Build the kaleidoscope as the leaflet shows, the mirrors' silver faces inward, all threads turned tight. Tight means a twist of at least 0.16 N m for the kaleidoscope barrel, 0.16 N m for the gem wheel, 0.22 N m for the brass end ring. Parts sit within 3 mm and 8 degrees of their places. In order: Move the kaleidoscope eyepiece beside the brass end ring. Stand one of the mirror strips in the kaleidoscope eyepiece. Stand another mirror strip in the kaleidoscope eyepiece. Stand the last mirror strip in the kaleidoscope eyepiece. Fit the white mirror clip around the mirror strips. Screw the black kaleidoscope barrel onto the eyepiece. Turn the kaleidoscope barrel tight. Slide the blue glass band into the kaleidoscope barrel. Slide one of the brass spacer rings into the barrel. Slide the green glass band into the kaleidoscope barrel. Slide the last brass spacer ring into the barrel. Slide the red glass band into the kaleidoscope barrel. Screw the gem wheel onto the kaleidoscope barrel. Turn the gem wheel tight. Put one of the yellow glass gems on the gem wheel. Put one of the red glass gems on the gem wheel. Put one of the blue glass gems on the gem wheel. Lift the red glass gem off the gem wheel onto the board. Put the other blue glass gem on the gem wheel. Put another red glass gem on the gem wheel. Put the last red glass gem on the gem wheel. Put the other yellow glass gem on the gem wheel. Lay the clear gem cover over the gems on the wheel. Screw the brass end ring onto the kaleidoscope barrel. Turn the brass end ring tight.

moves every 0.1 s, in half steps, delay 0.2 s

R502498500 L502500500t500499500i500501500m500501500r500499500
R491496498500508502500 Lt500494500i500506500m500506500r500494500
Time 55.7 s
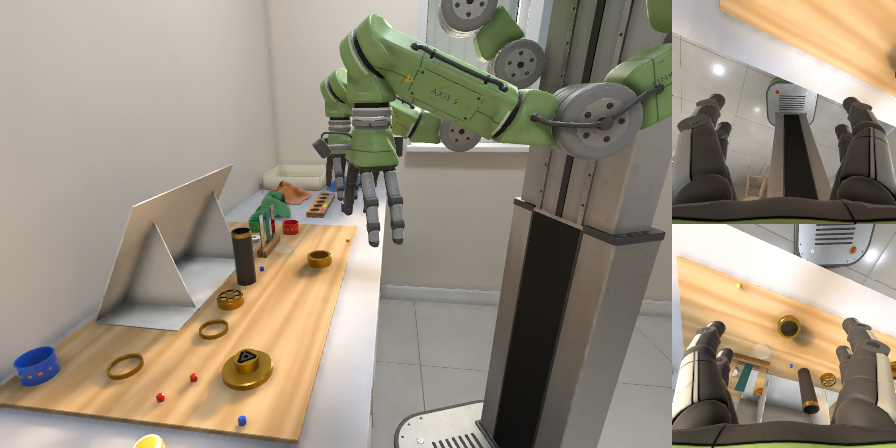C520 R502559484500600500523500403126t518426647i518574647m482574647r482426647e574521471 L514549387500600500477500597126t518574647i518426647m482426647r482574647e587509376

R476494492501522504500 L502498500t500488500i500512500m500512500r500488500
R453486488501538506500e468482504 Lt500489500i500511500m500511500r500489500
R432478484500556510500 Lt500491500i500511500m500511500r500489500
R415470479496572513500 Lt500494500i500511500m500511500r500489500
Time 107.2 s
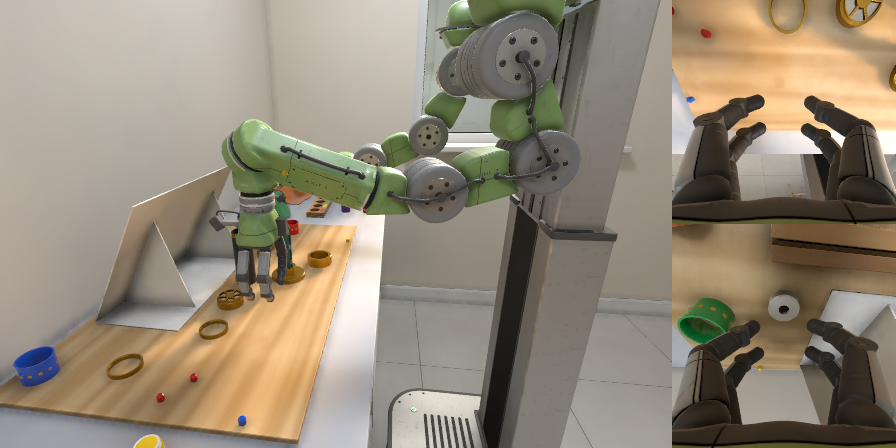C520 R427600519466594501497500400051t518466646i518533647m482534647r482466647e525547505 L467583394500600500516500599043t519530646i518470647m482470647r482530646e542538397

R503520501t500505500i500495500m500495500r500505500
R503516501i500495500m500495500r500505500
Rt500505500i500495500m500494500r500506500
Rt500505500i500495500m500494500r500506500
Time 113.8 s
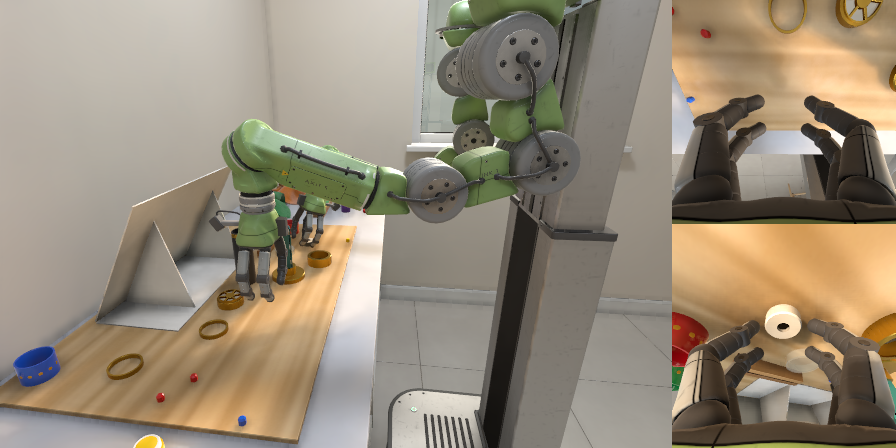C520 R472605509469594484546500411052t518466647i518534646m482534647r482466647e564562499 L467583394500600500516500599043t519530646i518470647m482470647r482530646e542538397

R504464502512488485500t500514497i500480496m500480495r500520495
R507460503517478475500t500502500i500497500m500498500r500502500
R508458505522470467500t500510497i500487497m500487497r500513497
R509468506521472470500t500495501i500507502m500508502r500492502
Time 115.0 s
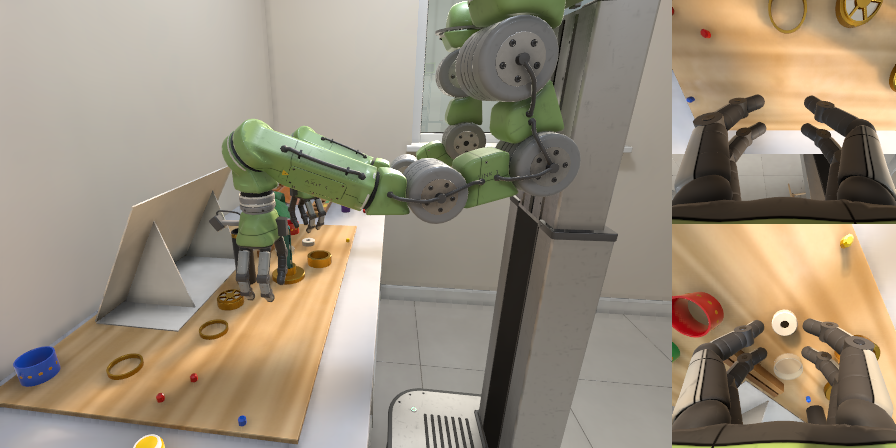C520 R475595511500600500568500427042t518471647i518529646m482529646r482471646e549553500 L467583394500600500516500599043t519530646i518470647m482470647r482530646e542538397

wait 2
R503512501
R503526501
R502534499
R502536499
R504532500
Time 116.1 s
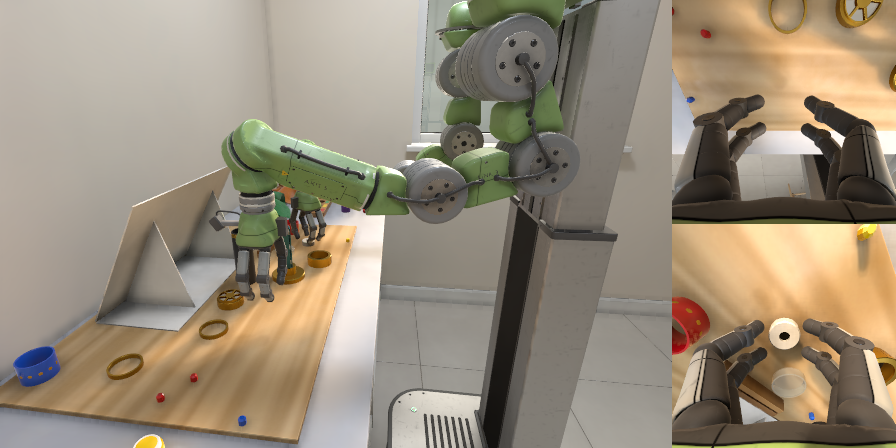C520 R476606511500600500568500427040t518472647i518528646m482528646r482472646e551558499 L467583394500600500516500599043t519530646i518470647m482470647r482530646e542538397

Rt500505500i500496500m500496500r500504500
Ri500496500
R503500501t500503499i500496499m500495499r500505499
Rt500508497i500488496m500487496r500512496
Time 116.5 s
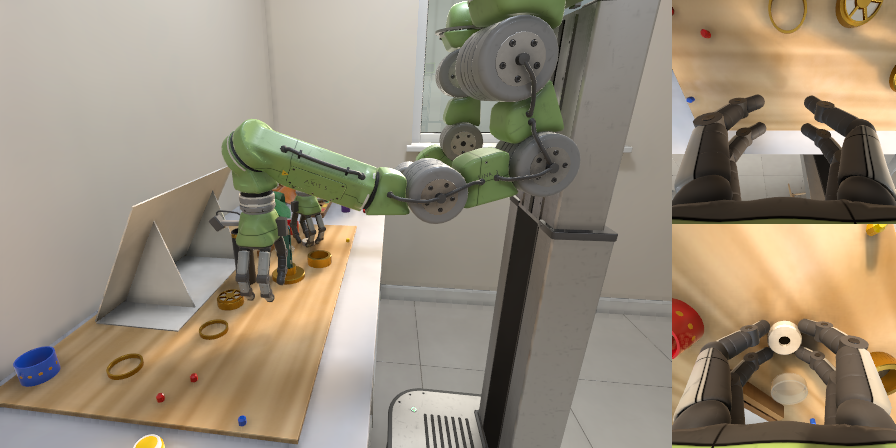C520 R476608511500600500568500427027t518479647i518522646m482521646r482479646e551559499 L467583394500600500516500599043t519530646i518470647m482470647r482530646e542538397

Rt500511496i500484494m500483494r500516494
Ri500486495m500486495r500513495
R502496499t500509497i500488496m500489496r500511496
R502490499t500508498i500490497m500491497r500510497
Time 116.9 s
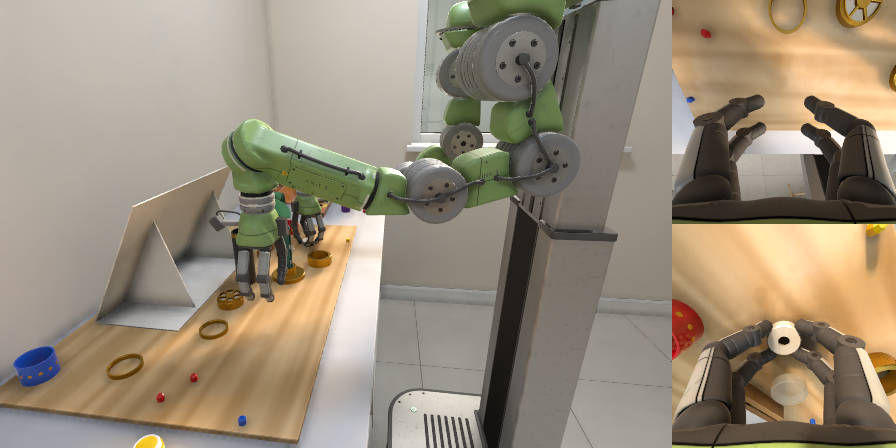C520 R476608511500600500568500427022t518481646i518519645m482516646r482483645e551559499 L467583394500600500516500599043t519530646i518470647m482470647r482530646e542538397

R502482499t500507498r500509497
R502478499i500491497m500492497r500508497
R503480501t500505498i500493498m500494498r500507498
R501486502i500494498m500495498r500506498
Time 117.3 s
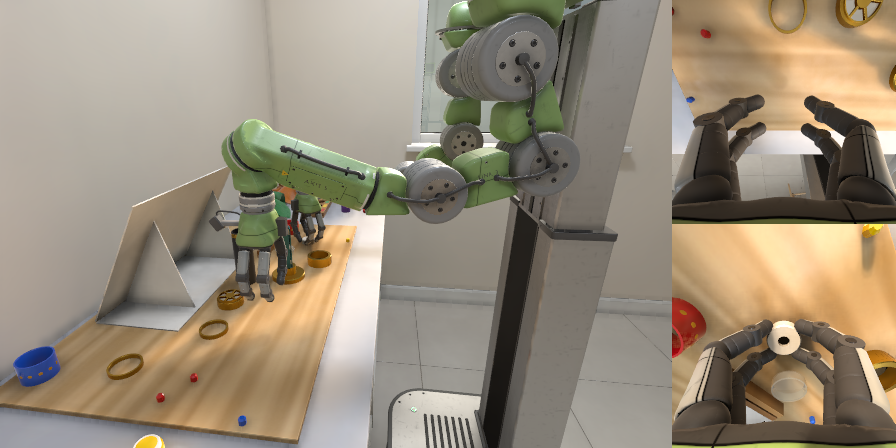C520 R476605510500600500568500427023t519481646i518519646m482517646r482483645e551558499 L467583394500600500516500599043t519530646i518470647m482470647r482530646e542538397

Rt499504498r500505498
hold
Rt500505498i500492498m500493498r500506498
Rt500508498i500489497m500490497r500510497
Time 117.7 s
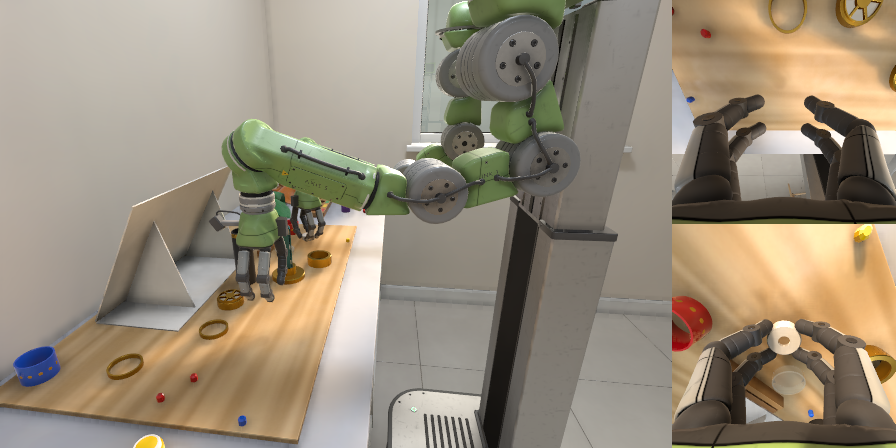C520 R476603511500600500568500427024t519480646i518520646m482517646r482483645e550557499 L467583394500600500516500599043t519530646i518470647m482470647r482530646e542538397

Rt500510497i500487496m500487496r500512496
hold
Rt500508497i500488496m500489496r500510496
R502498499t500506498i500491497m500493497r500507498
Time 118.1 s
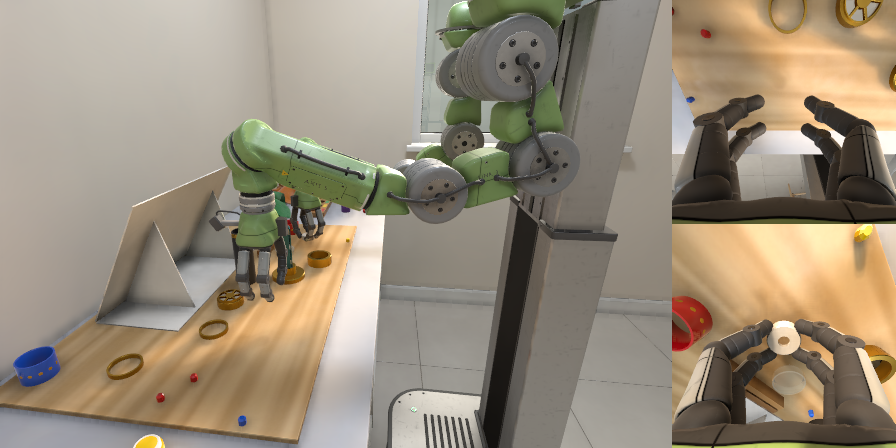C520 R476603511500600500568500427022t519481646i518519646m482516646r482483645e550557499 L467583394500600500516500599043t519530646i518470647m482470647r482530646e542538397

R494490494t499505498i500493498m500494498r500506498
R485478488m500495498r500505498
R474464474t499504498i500494498
R467456455t500505498i501493498m501494498r501506498
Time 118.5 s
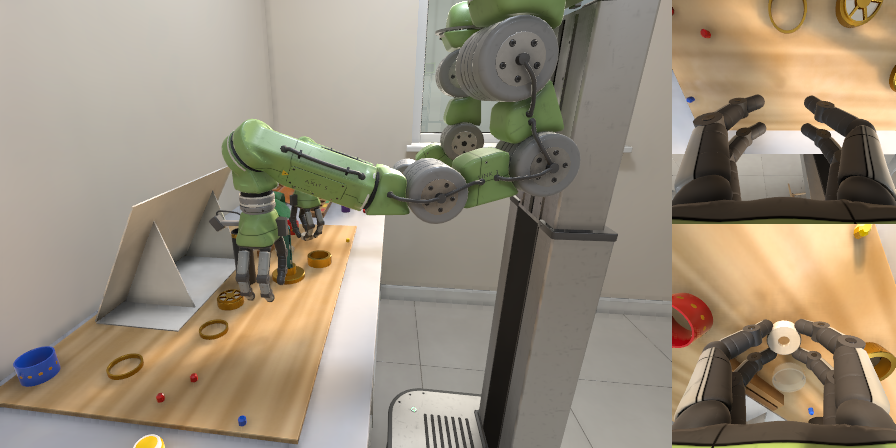C520 R474601509500600500568500427023t518481646i518520646m482517646r482483646e549556499 L467583395500600500516500599043t519530646i518470647m482470647r482530646e542538397

R461442435t500507498i501491497m501491497r501508497
R462432420t500509497i501488496m501488495r501511496
R467428410500498500500t500509497i501487495r501512496
R471432405i501487496e463436464 Le497502499
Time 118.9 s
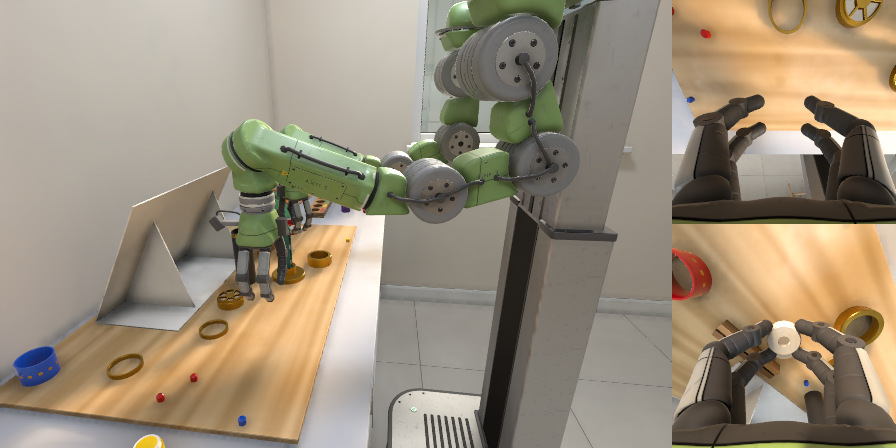C520 R465589496500600500568500427023t519481646i518520646m482517646r482483645e540547495 L467583395500600500516500599043t519530646i518470647m482470647r482530646e542538397

R476434402i501488496m501490496r501511496
R481436398t499510497i501487496m501488496r501512496
R489444396t499508498i501489497m501490497r501510497
R495450397i501489497m501490497r501510497
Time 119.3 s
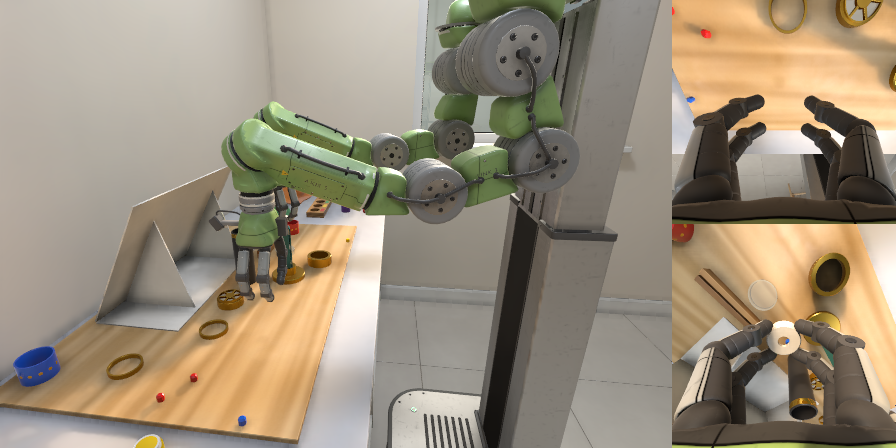C520 R460575474500600500569500428022t519481646i518519645m482516645r482483645e533534487 L467583394500600500516500599043t519530646i518470647m482470647r482530646e542539397

R505470410t500507498i501490497m501491497r501509498
R513488426t500505498i501492497m501493497r501507498
R515504453t500504498i501494498m501495498r501505498
R514512477t499503499i501495499m501497499r501503499
